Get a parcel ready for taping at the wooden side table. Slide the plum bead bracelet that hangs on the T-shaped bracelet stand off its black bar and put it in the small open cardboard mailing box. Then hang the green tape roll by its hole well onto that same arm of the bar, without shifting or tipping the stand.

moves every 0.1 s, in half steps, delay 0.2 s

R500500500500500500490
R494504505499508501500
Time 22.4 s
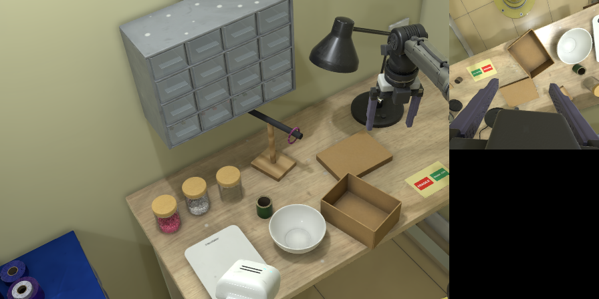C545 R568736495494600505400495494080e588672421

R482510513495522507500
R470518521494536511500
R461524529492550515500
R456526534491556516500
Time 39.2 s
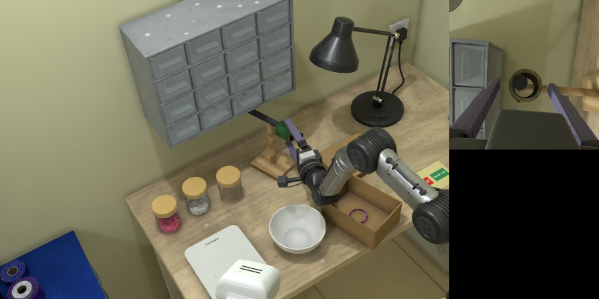C545 R512780542469500595500600500076e550714457

R524500433501500499500
R515500457
R507500483
R502500496
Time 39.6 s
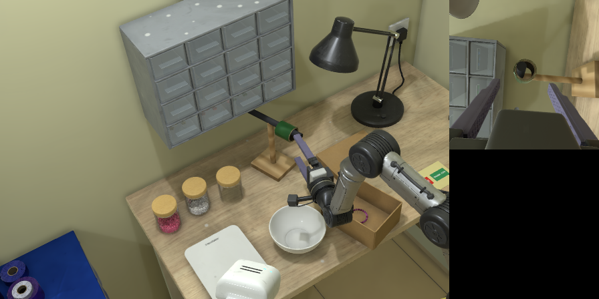C545 R517780526468500595500600500076e550710450

hold
hold
hold
hold
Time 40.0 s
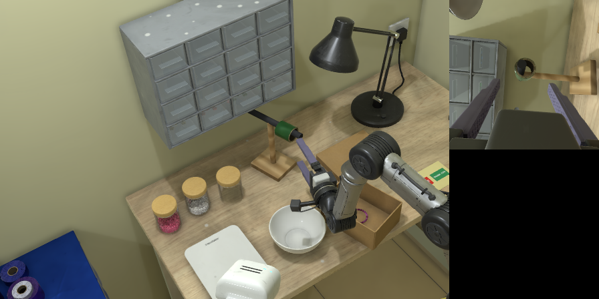C545 R518780523469500595500600500076e550710449

hold
hold
hold
hold
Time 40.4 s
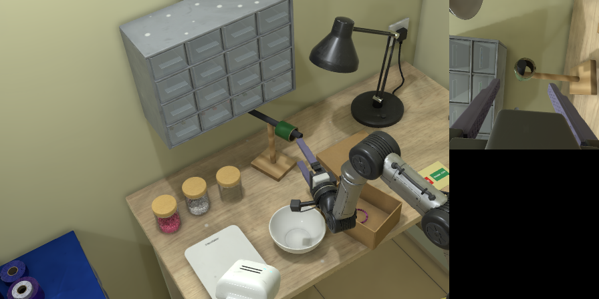C545 R518780523469500595500600500076e550710449

hold
hold
hold
hold
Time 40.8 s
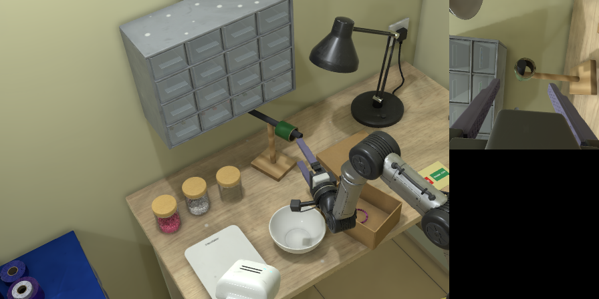C545 R518780523469500595500600500076e550710449

done
